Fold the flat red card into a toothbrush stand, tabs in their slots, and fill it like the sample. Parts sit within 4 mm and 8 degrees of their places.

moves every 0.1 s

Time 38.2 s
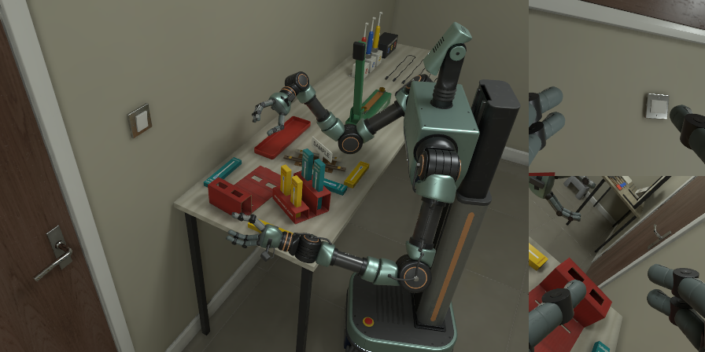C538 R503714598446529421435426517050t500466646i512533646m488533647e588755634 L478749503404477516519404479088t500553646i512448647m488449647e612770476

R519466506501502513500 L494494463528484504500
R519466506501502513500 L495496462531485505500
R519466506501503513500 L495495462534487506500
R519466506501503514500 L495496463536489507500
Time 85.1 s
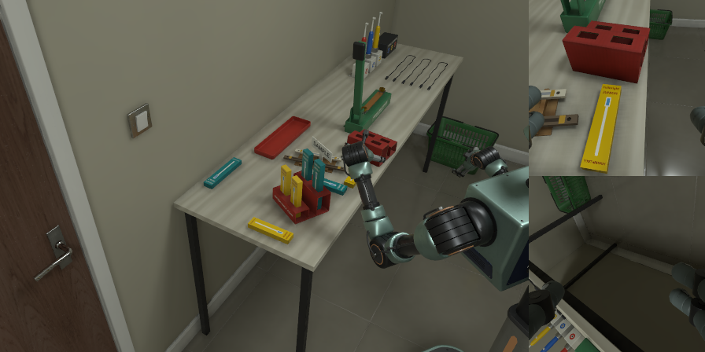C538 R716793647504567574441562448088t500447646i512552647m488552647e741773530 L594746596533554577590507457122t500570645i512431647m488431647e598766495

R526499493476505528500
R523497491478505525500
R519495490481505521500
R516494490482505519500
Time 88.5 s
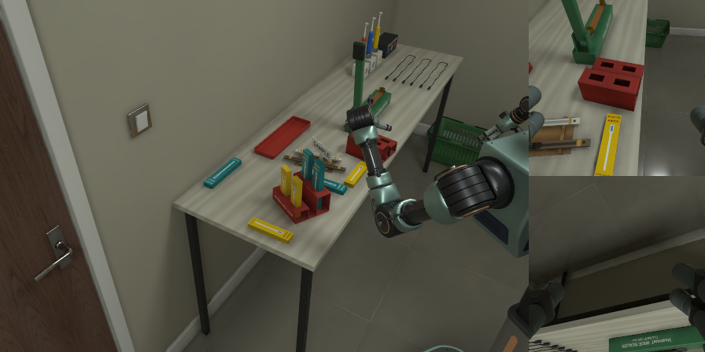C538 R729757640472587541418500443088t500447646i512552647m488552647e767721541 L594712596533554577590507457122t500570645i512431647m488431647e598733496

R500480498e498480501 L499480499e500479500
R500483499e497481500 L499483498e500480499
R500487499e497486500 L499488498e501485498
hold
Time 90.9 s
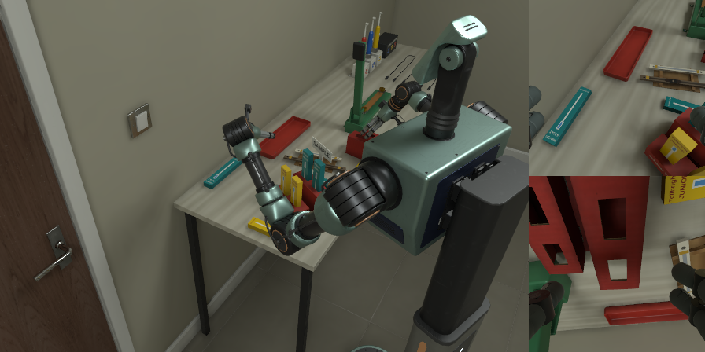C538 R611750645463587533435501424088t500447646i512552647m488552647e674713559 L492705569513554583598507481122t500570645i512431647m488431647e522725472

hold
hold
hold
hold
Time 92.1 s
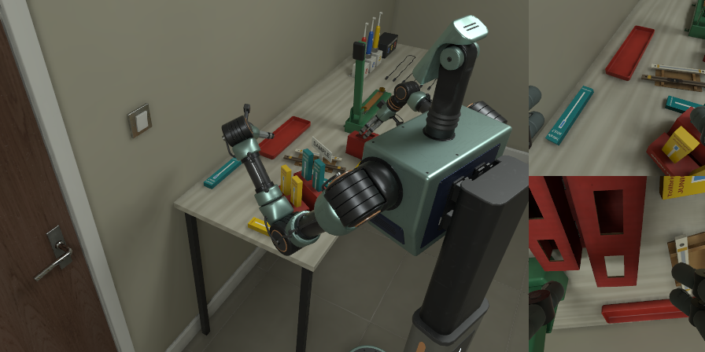C538 R609750646461586533436500423088t500447646i512552647m488552647e672713559 L491705568512554583598507481122t500570645i512431647m488431647e521725472

R500511502501499501500
R502525498499501499500
R502521497
hold
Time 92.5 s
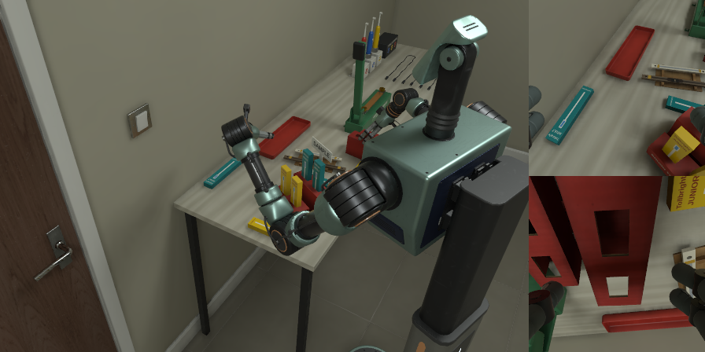C538 R610757647462587532435500424088t500447646i512552647m488552647e670715558 L491705568512554583598507481122t500570645i512431647m488431647e521725472

hold
R500498498
R501500498t500506500i500497500m500496500
R501507498t500507500i500496500m500495500
R501515499
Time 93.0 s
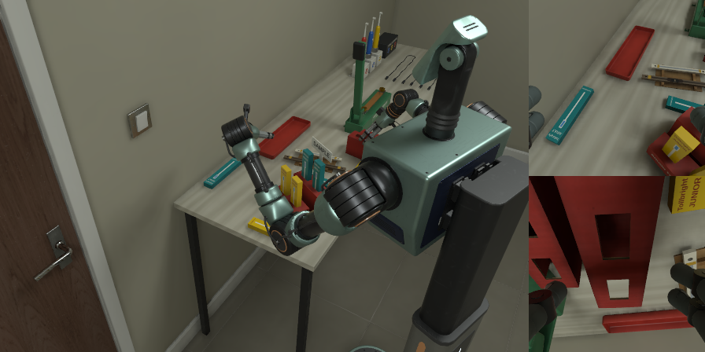C538 R610759647462587532435500424081t500451646i512550647m488549647e670716557 L490705568512554583598507481122t500570645i512431647m488431647e521725472

R500517499t500502500i500496500m500495500
R500514498i500496500m500495500
R500511498i500496500m500495500
R500509498t500501500i500496500m500495500
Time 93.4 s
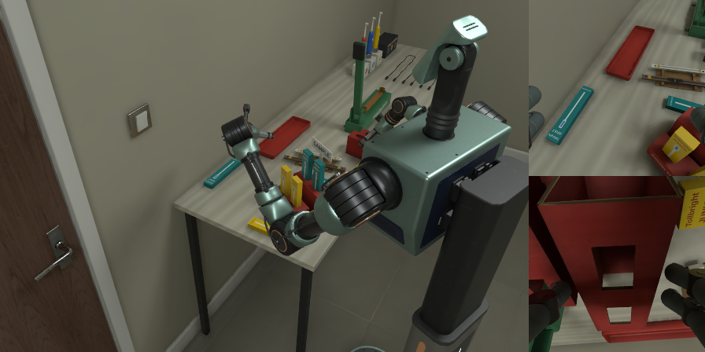C538 R610766647462587532435500424075t500453646i512546647m488544647e668718556 L490705568512554583598507481122t500570645i512431647m488431647e521725472

R500505498t500502500i500496500m500495500
Rt500503500i500495500m500495500
Rt500503500i500495500m500495500
Rt500504500i500495500m500495500
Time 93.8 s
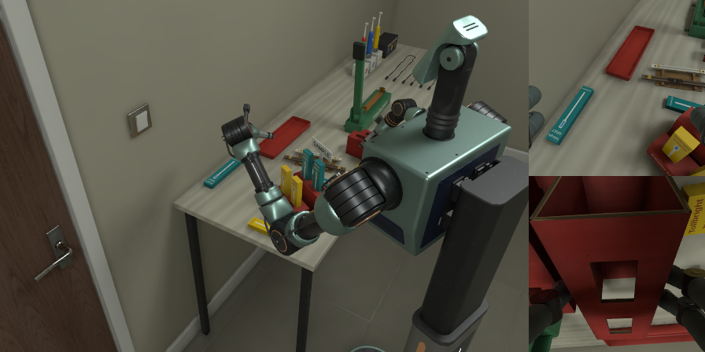C538 R610767646462587532435500424067t500456646i512541647m488539647e668718556 L491705568512554583598507481122t500570645i512431647m488431647e521725472

Rt500505500i500495500m500495500
Ri500495500m500495500
Rt500505500i500495500m500495500
Rt500505500i500495500m500495500
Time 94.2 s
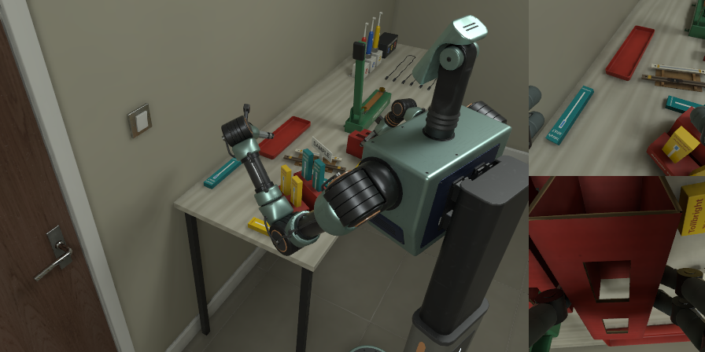C538 R610767646462587532435500424057t500460646i512536647m488534647e668718556 L490705568512554583598507481122t500570645i512431647m488431647e521725472

Rt500500499i500495500m500499500
Rt500499500i500495500
R500497499t500503499i500498499m500497499
R499491499t500509499i500497499m500495499
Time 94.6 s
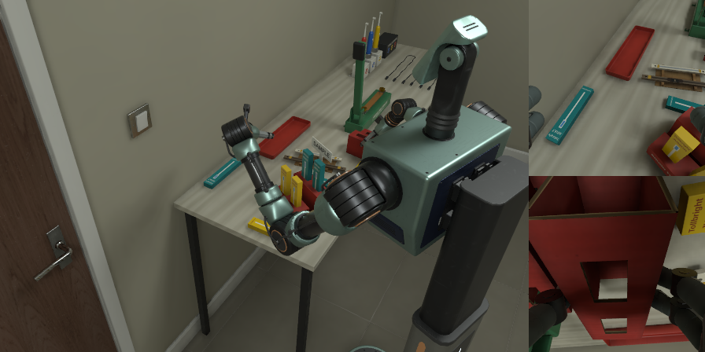C538 R610767646462587532435500424055t500460645i512533647m488533647e668718556 L490705568512554583598507481122t500570645i512431647m488431647e521725472

R499484499500501501500t500512499i500495499m500493499
R499479499500502500500t500511499
R499479499500504500500i500493499m500492499
R496485501501513500500
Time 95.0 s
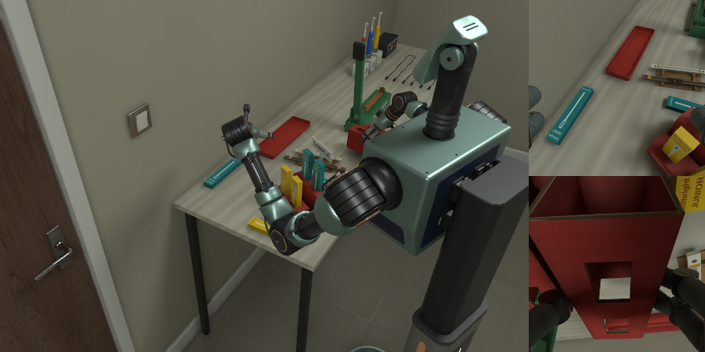C538 R610759647463587534431500427053t500463646i512533647m488533647e669716557 L491705568512554583598507481122t500570645i512431647m488431647e521725472

R493491504501522500500
R491496505500526500500
R491498506500526500500
R492499506500527500500
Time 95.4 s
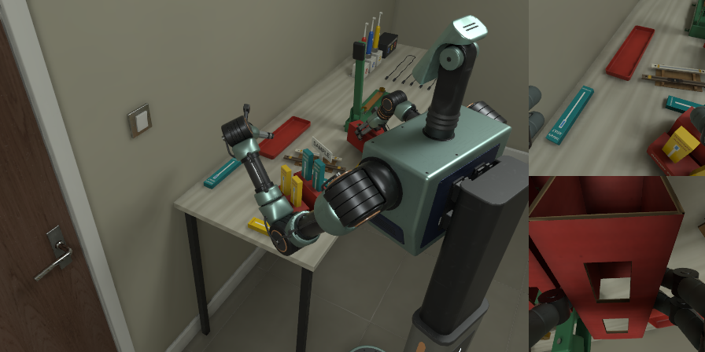C538 R607758650478587545409500458053t500462646i512533647m488533647e662720556 L490705568512554583598507481122t500570645i512431647m488431647e521725472

R494499507500527500500
R496498508500527500500
R496498508500527500500
R497498508501527500500
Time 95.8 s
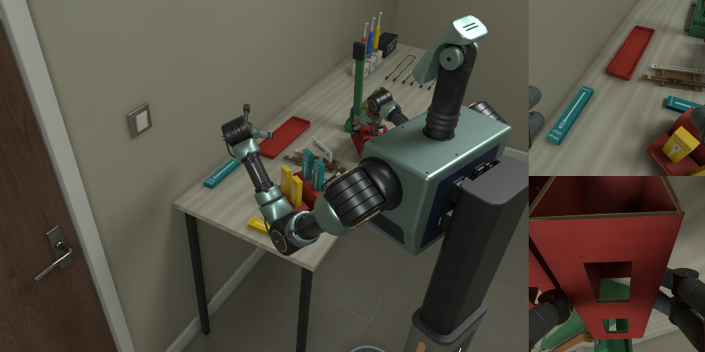C538 R605758654497587550400499496053t500462646i512533647m488533647e648722557 L490705568512554583598507481122t500570645i512431647m488431647e521725472

R498498508501526499500
R499498509500527499500
R500498509500527500500
R501500508500526500500
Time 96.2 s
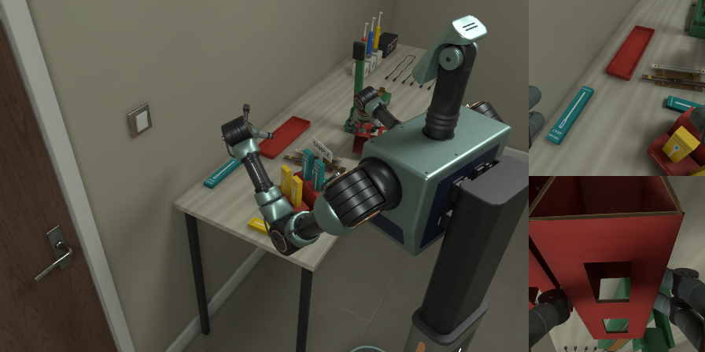C538 R605758658517587547406500535053t500462646i512533647m488533647e635719561 L490705568512554583598507481122t500570645i512431647m488431647e521725472

R502502508500525500500
R502511505500517500500
R501519501501508500500
R501519499501503500500
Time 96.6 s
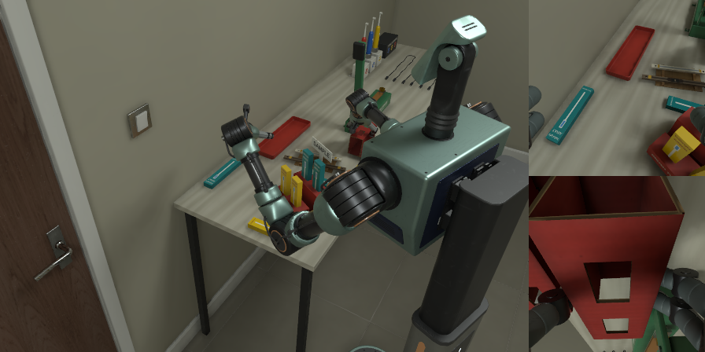C538 R606764660527587542416500554053t500462646i512533647m488533647e627714564 L490705568512554583598507481122t500570645i512431647m488431647e521725472

R501513499
R501506499
R500501498500500500500
hold
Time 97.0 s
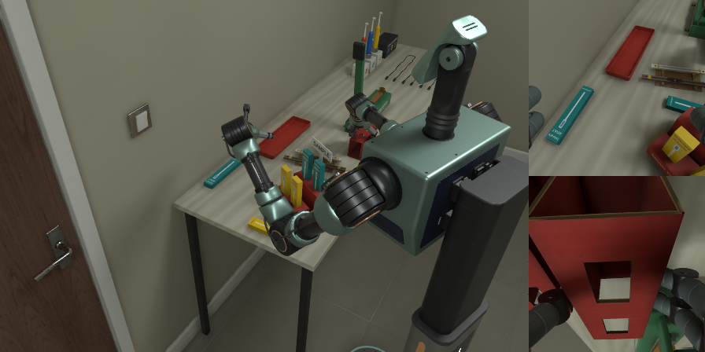C538 R606767661527586542416500554053t500462646i512533647m488533647e626713564 L490705568512554583598507481122t500570645i512431647m488431647e521725472

hold
Rt500507499i500495499m500494499
R501497499t500502500i500498500m500498500
Rt500499500i500501500m500501500
R500495499t500498500i500502500m500502500
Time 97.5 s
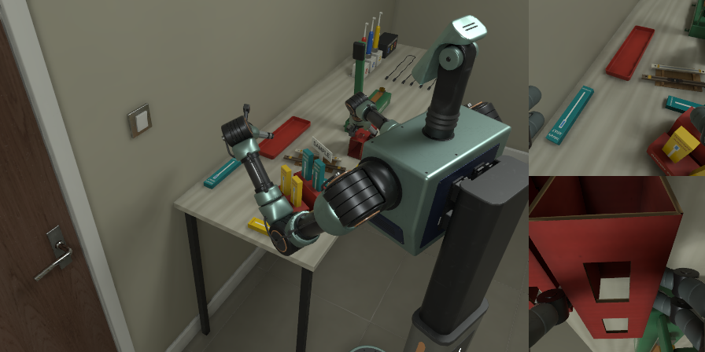C538 R606767661527587542416500554056t500461646i512534647m488534647e626713564 L490705568512554583598507481122t500570645i512431647m488431647e521725472

R500484498t500497500i500504500m500504500
R499471497500499500500t500496500i500505500m500505500
R495463492499495498500t500493500i500509500m500509500
R488462484496488496500t500496500
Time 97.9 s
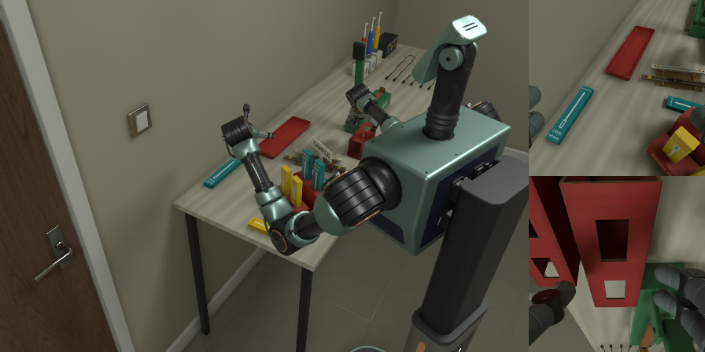C538 R604755659526587543413502550068t500456646i512540647m488540647e627714564 L490705568512554583598507481122t500570645i512431647m488431647e521725472

R478469470493478495500
R470481458490469494500
R467496449488464495500
R468507447487463496500
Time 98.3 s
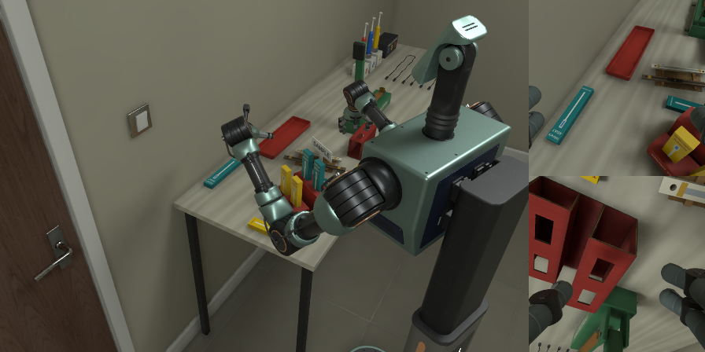C538 R592749641514591539401513505072t500455646i512544647m488543647e626720557 L490705568512554583598507481122t500570645i512431647m488431647e521725472

R471516447488463497500
R472520448489464498500
R472522447490464499500
R473522447491465501500
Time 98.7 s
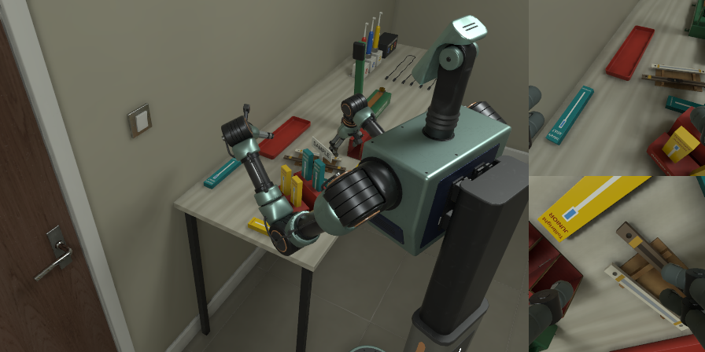C538 R579758619498596528413512452072t500455646i512544647m488543647e626729545 L490705568512554583598507481122t500570645i512431647m488431647e521725472

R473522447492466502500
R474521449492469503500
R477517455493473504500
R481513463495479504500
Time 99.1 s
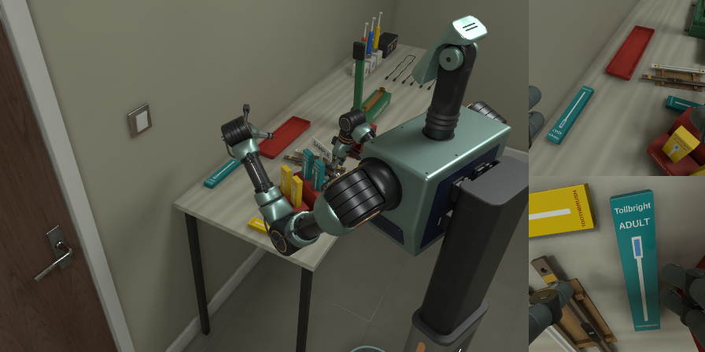C538 R568766598485598514441502419072t500455646i512544647m488543647e624735532 L490705568512554583598507481122t500570645i512431647m488431647e521725472

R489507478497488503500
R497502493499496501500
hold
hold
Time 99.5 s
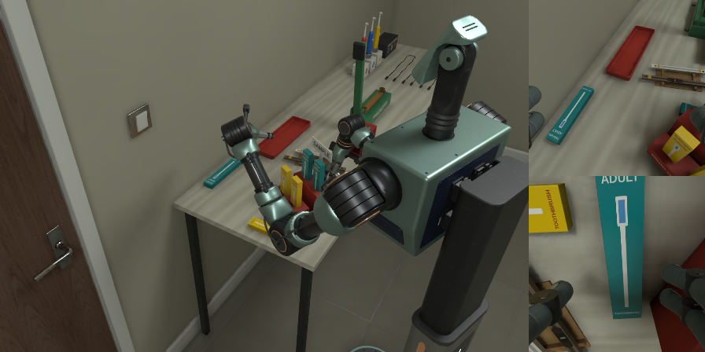C538 R566768595482598511447500415072t500455646i512544647m488543647e623736528 L490705568512554583598507481122t500570645i512431647m488431647e521725472

hold
hold
R514496503503499496500t500501500i500499500m500499500
R526495505505498493500t500505500i500496500m500496500
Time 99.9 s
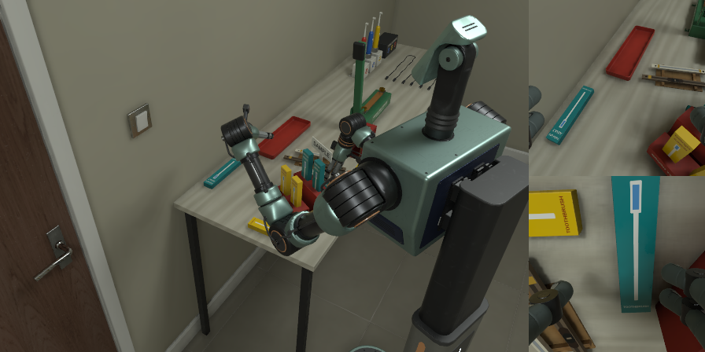C538 R569767595484598513447503415072t500455646i512544647m488543647e624736528 L490705568512554583598507481122t500570645i512431647m488431647e521725472

R524495497504498493500t500501500i500499500m500499500
R512496488t500504500i500497500m500497500
R493501486497500503500t500501500
R480505489495501508500t500504500i500497500m500497500
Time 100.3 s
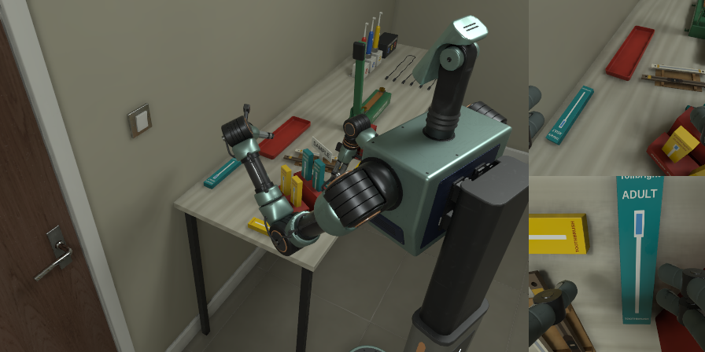C538 R572767592486598513448504415065t500458646i512541647m488540647e626737525 L490705568512554583598507481122t500570645i512431647m488431647e521725472

R483504494496501507500t500500499i500500499m500500499
Rt500500499i500499500
R500499499t500499500m500501500
hold
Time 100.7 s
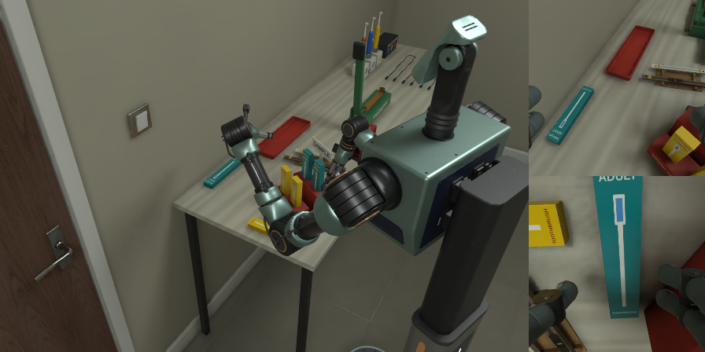C538 R569768591482598511447500415064t500459645i512540647m488540646e625737525 L490705568512554583598507481122t500570645i512431647m488431647e521725472

hold
hold
R507506494t500505500i500495500m500495500
R513513489
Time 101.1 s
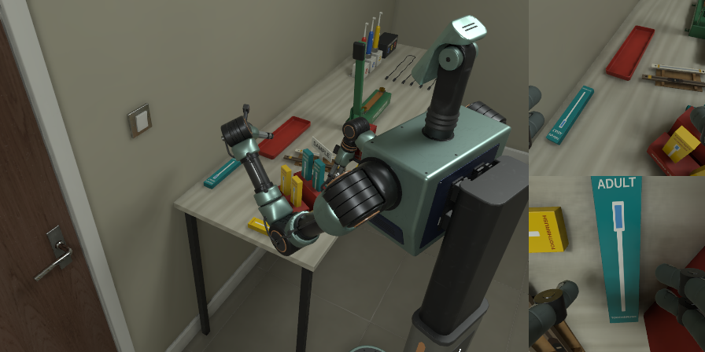C538 R571770590482598511448500415061t500461646i512538647m488539647e626737524 L490705568512554583598507481122t500570645i512431647m488431647e521725472

R515516487500499500500t500505500i500495500m500495500
R512515489t500505500i500495500m500495500
R508517493t500505500i500495500m500495500
R503516497t500505500i500495500m500495500
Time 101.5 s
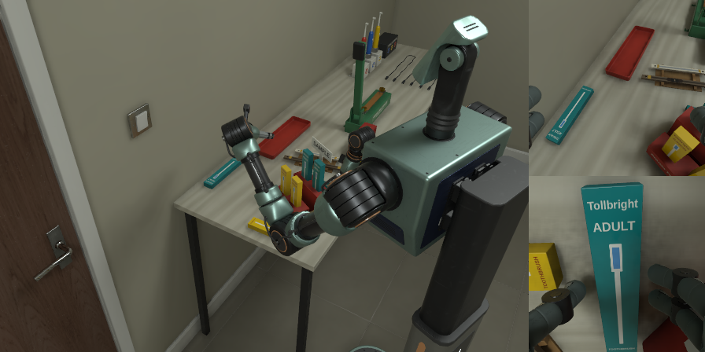C538 R575777586482598511448500414049t500467646i512532647m488533647e632740519 L490705568512554583598507481122t500570645i512431647m488431647e521725472

R501514499t500505500i500495500m500495500
R500509499t500505500i500495500m500495500
Rt500505500i500494500m500495500
Rt500505500i500494500m500495500
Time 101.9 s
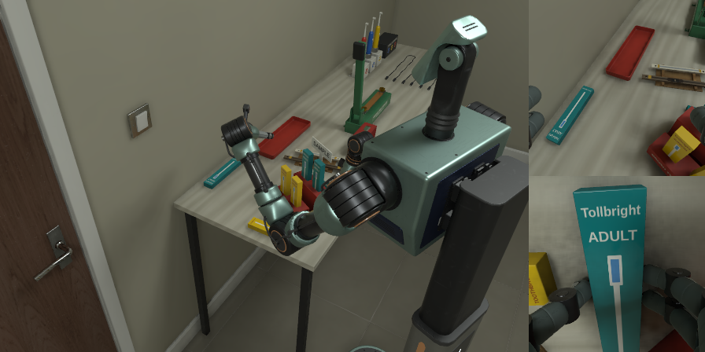C538 R575781586482598511448500414039t500471646i512527647m488528647e633740518 L490705568512554583598507481122t500570645i512431647m488431647e521725472

Rt500505500i500494500m500495500
Rt500500499i500500499m500498500
Rt500505499i500496499m500497499
Rt500509497i500493498m500494498
Rt500513497i500490498m500492498
hold
R501497500t500512497m500492498
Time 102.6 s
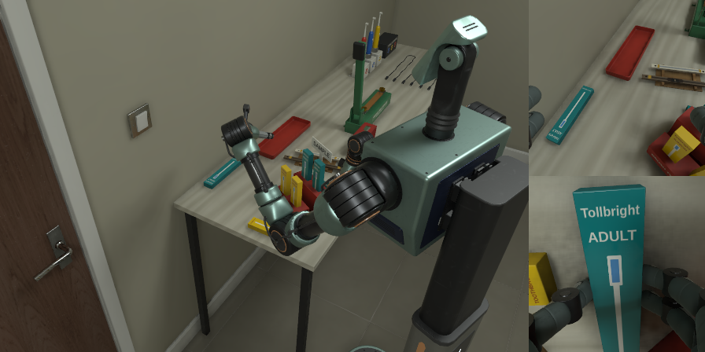C538 R575781586482598511448500414035t500474645i512525647m488526647e633740518 L490705568512554583598507481122t500570645i512431647m488431647e521725472

R500485500
R501472501500501500500t500511497
R502465508498505503500
R505467517496511507500
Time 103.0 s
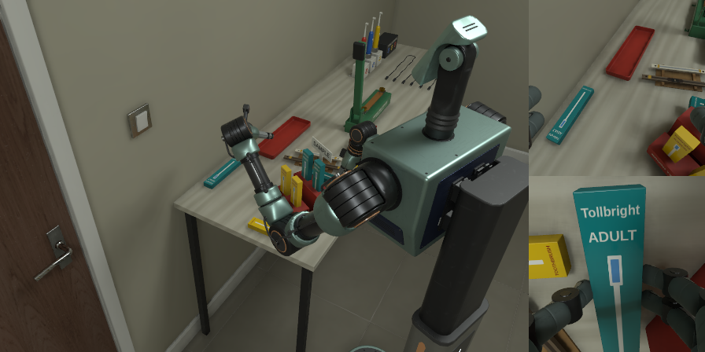C538 R575769588480597510444497417035t500474645i512525647m488526647e633739522 L490705568512554583598507481122t500570645i512431647m488431647e521725472

R509470529493519511500
R513471538490525515500
R516470542487528517500
R517470539485529517500
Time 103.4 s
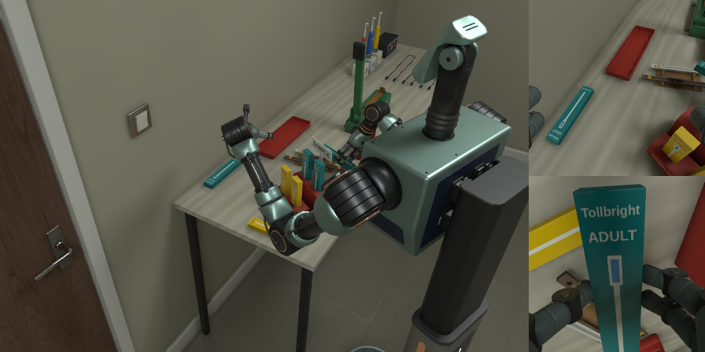C538 R580757605462593506422472445035t500474645i512525647m488526647e648732542 L490705568512554583598507481122t500570645i512431647m488431647e521725472

R516470536483529516500
R515470534482529516500
R514472531482528516500
R515473530482528516500
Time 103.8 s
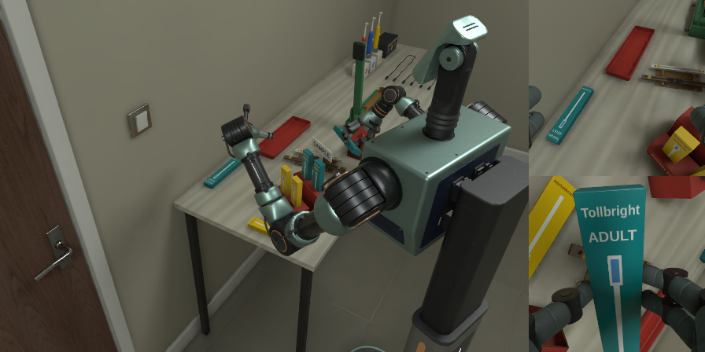C538 R585746618446584502417447486035t500474645i512525647m488526647e664720556 L490705568512554583598507481122t500570645i512431647m488431647e521725472

R516473530482528517500
R516474529481527517500
R516476528481526517500
R515477527481526517500
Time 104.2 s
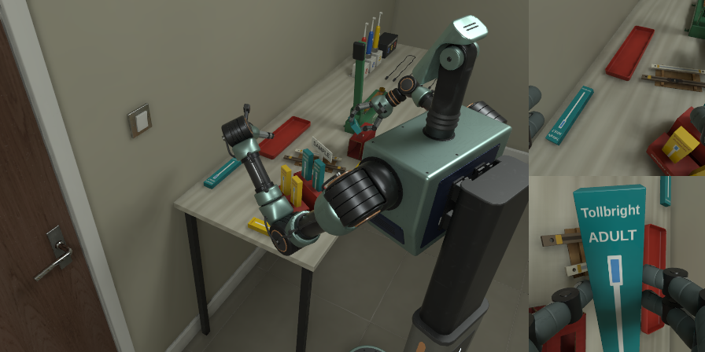C538 R592735631428569506436431534035t500474645i512525647m488526647e674710560 L491705568512554583598507481122t500570645i512431647m488431647e521725472

R516478527481525517500
R516478527480525518500
R517480527480525519500
R517482527480524519500
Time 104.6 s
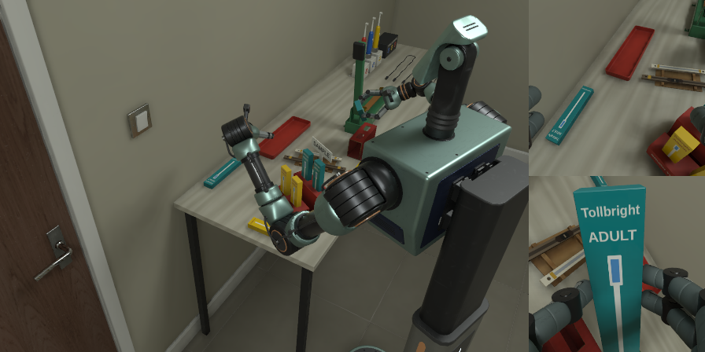C538 R600725646415550519480437576035t500474645i512525647m488526647e680704561 L491705568512554583598507481122t500570645i512431647m488431647e521725472

R517485527480523519500
R517489526480523520500
R518493525480523520500
R518497524480522520500
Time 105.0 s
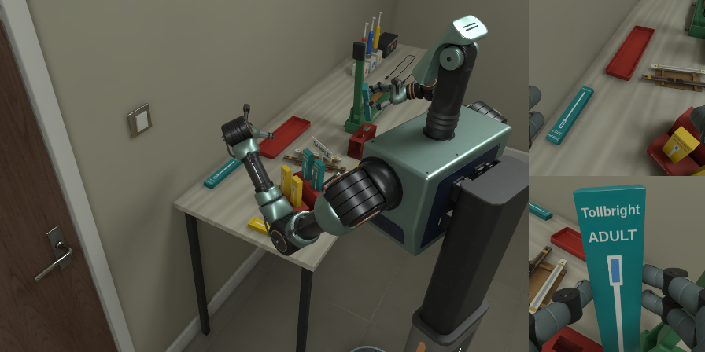C538 R607721658413533536524464590035t500474645i512525647m488526647e683703561 L490705568512554583598507481122t500570645i512431647m488431647e521725472

R516501520483519518500
R514505517485517516500
R513508514486515514500
R512509512487513513500
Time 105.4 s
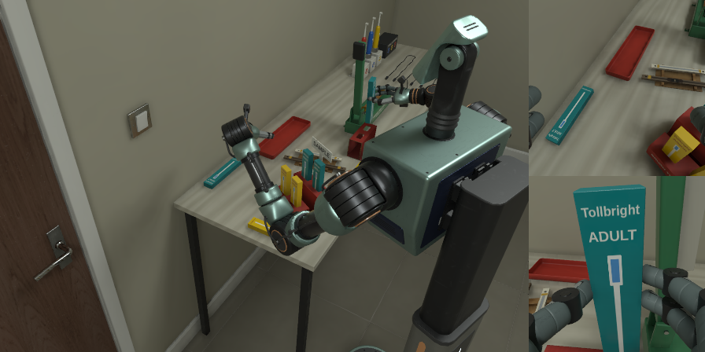C538 R614724666417523550550494586035t500474645i512525647m488526647e683704560 L491705568512554583598507481122t500570645i512431647m488431647e521725472

R507506507492508508500
R502502501
R500498498500501500500
hold
